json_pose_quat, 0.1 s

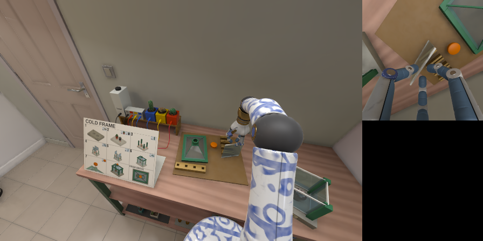R 589 3 142, -1 -1 -100, 92 39 -1, 22, tips 0 -19 146, 16 9 146, -17 10 147. Base. Camera 23 173 723, 74 19 -64, 25 -97 0
{"arm": {"position": [0.589, 0.003, 0.142], "rotation": [0.001, -0.554, -0.833, 0.004], "gripper": 0.022, "thumb": [0.000, -0.019, 0.146], "index": [0.016, 0.009, 0.146], "middle": [-0.017, 0.010, 0.147]}, "base": [0.000, 0.000, 0.000]}

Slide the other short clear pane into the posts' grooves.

{"arm": {"position": [0.588, 0.003, 0.125], "rotation": [0.001, -0.554, -0.833, -0.002], "middle": [-0.016, 0.010, 0.146]}}
